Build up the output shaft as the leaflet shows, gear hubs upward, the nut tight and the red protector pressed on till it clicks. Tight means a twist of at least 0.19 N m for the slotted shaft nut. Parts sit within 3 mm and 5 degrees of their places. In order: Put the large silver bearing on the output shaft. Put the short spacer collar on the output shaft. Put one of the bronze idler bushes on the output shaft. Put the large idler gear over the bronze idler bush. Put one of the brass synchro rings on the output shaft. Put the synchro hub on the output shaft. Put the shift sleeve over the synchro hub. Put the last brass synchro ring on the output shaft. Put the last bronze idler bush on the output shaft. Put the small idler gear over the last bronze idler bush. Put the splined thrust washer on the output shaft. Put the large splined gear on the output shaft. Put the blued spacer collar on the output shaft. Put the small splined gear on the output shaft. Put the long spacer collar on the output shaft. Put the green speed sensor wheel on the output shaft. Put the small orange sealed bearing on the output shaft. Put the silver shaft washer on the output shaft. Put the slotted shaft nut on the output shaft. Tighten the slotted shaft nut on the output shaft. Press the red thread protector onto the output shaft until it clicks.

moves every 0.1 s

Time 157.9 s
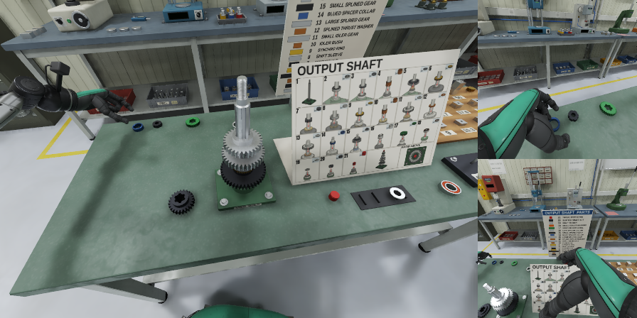C548 R575494318439579507511500599096t515488623i521606624m504606625r487607622l472604602e622519237 L403589380561579510516500401032t515486624i515421626m506456574r490460566l479461560e385553266

L472526518499489500500t500499500i500501500m499500500
L483525511499493500500m499500500
L492520506m500500501
L498511502
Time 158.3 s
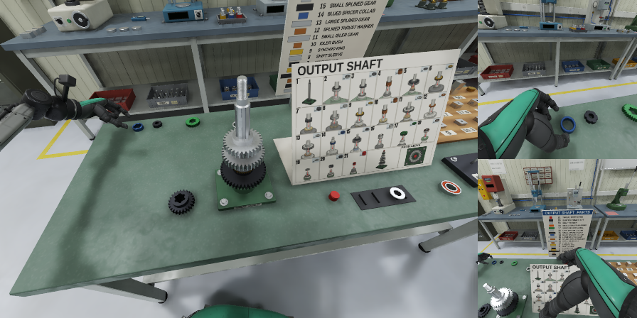C548 R575494318439579507511500599096t515488623i521606624m504606625r487607622l472604602e622519237 L397599384560579514523499403031t515485624i515422626m506456574r490460566l479461560e390556271

L500504500
hold
hold
hold
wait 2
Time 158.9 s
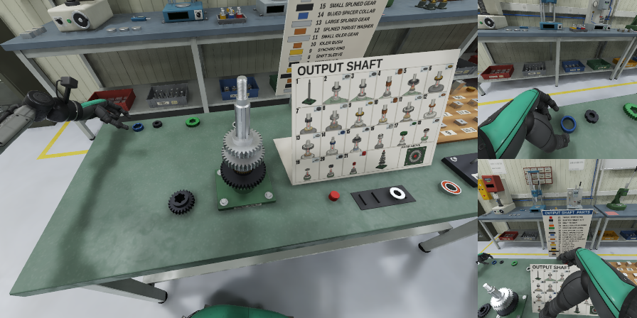C548 R575494318439579507511500599096t515488623i521606624m504606625r487607622l472604602e622519237 L397599384560579514523499403031t515485624i515422626m506456575r490460566l479461560e390557271

L505503501t500502500i500497500
L509506501
L513511502501500500500
L513513502501499500500
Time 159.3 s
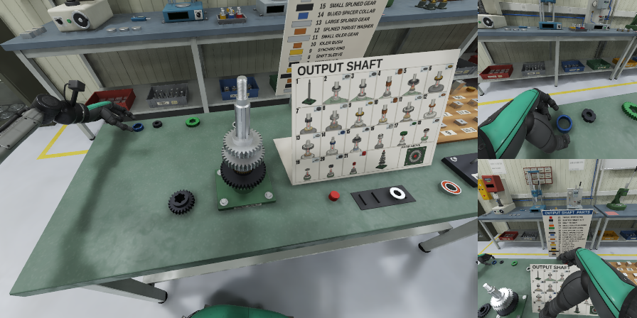C548 R575494318439579507511500599096t515488623i521606624m504606625r487607622l472604602e622519237 L400602385560579514524500403034t515487624i515419626m506456575r490460566l479461560e391558271

L510513501
L505511500
L501506500
hold
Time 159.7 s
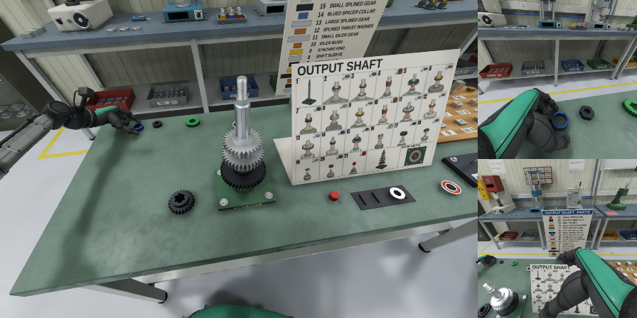C548 R575494318439579507511500599096t515488623i521606624m504606625r487607622l472604602e622519237 L402606385560579515524500403035t515487624i515419626m506456575r490460566l479461560e392560271

hold
L500500500t500497500i500503500
Lt500494500i500505500
hold
Li500505500
Lt499496500i499505500
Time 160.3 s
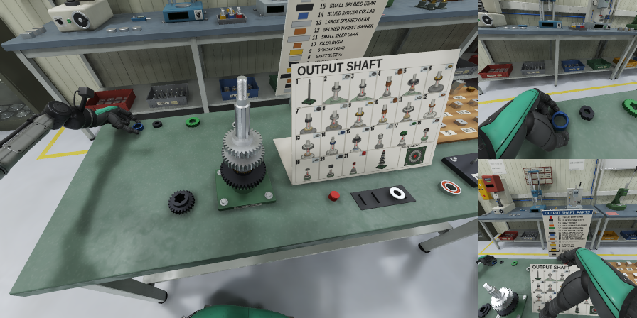C548 R575494318439579507511500599096t515488623i521606624m504606625r487607622l472604602e622519237 L402606385560579515524500403027t516482624i515424626m506456575r490460566l479461560e392560271

Li499506500
Lt499496500i500506500
Lt499496500i500507500
Lt500496500i500507500
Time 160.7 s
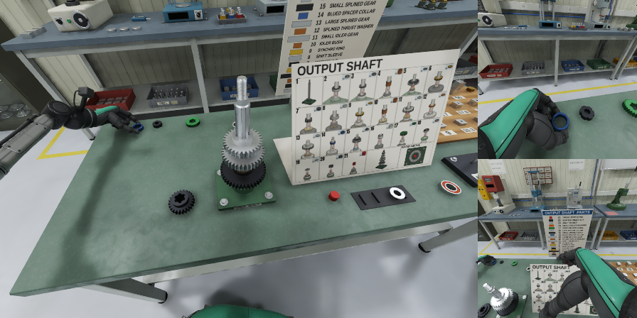C548 R575494318439579507511500599096t515488623i521606624m504606625r487607622l472604602e622519237 L402606385560579515524500403021t515479625i515430626m506456575r490460566l479461560e392560271

Lt500496499i501506498m500500499
Lt501487497i502514496m500500497r500500498l500500498
Lt501480495i503520494r500500497l501500497
Lt500487497i501512497m500500497r500500497
